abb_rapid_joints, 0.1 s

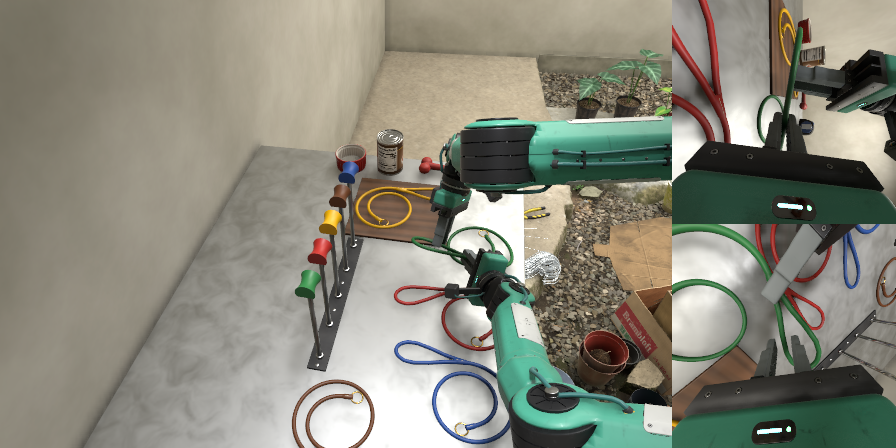R joints 95 -9 126 105 106 80 -69, 508 -427 83, 24 40 -89, 46 76 46, 21. L joints 71 -15 -120 76 -30 -22 6, 450 -382 72, 23 -91 -34, -25 -39 89, 8. Torso joints 749. Camera 633 416 942, 9 -72 -69, -100 -6 -7
T_ROB_R: MoveAbsJ [95.2,-8.8,125.7,105.2,105.8,80.5,-69.2], vmax, fine, tool0;
T_ROB_R: g_MoveTo 21.5;
T_ROB_L: MoveAbsJ [70.8,-14.6,-120.3,75.6,-30.1,-22.5,6.2], vmax, fine, tool0;
T_ROB_L: g_MoveTo 8.1;
Set_torso [749.3];

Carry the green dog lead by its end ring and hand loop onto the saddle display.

T_ROB_R: MoveAbsJ [96.5,-8.9,124.4,106.6,104.5,81.3,-69.0], vmax, fine, tool0;
T_ROB_L: g_MoveTo 1.0;
